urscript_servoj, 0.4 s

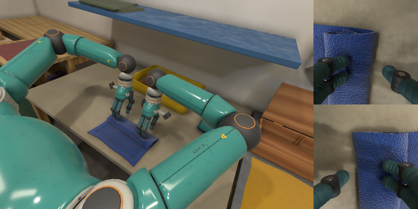R joints 123 56 -77 109 107 -90 -99, 442 -75 834, -14 0 -99, -99 1 14, 42, tips 0 -30 145, 12 29 146, -12 29 147. L joints 130 57 -86 106 -69 85 76, 453 71 836, -14 -1 -99, 99 -1 -14, 42, tips 0 30 145, 12 -29 147, -12 -29 146. Torso joints 315. Base. Camera 55 -318 1342, 68 38 -62, 55 -83 10
servoj([2.1472, 0.9848, -1.3420, 1.9016, 1.8654, -1.5760, -1.7357]) # right
rq_move(170) # right
set_thumb([0.000, -0.030, 0.145]) # right
set_index([0.012, 0.029, 0.146]) # right
set_middle([-0.012, 0.029, 0.147]) # right
servoj([2.2653, 0.9865, -1.4980, 1.8545, -1.2026, 1.4752, 1.3200]) # left
rq_move(169) # left
set_thumb([0.000, 0.030, 0.145]) # left
set_index([0.012, -0.029, 0.147]) # left
set_middle([-0.012, -0.029, 0.146]) # left
set_torso([0.315])
set_base([0.000, 0.000, 0.0000])

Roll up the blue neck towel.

servoj([2.1272, 0.9797, -1.3625, 1.9056, 1.8382, -1.5491, -1.7377]) # right
set_middle([-0.012, 0.030, 0.147]) # right
servoj([2.2401, 0.9823, -1.5128, 1.8660, -1.2351, 1.4462, 1.3267]) # left
set_thumb([0.000, 0.031, 0.145]) # left
set_index([0.012, -0.029, 0.146]) # left
set_middle([-0.012, -0.030, 0.146]) # left
set_base([0.000, 0.000, -0.0001])
